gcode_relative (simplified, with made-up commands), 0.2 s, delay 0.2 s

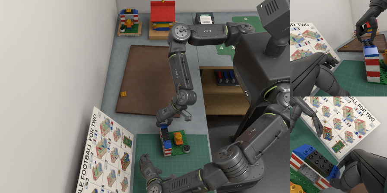R 501 70 113, 1 2 -100, 100 1 1, 15, tips 13 20 104, 12 57 105, 6 38 53, -9 36 47, -18 35 43. L 577 229 66, -28 -51 -81, -56 78 -30, 81, tips 13 10 103, 18 -89 104, 3 -90 105, -11 -90 102, -24 -88 86. Base. Camera 626 634 1093, -5 -61 -79, -99 14 -5

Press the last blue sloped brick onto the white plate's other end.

T1 G91 G1 X0.6 Y0.0 Z-7.3 A0.0 B0.0 C0.0 S0.2
T2 G91 G1 X-0.3 Y0.2 Z0.2
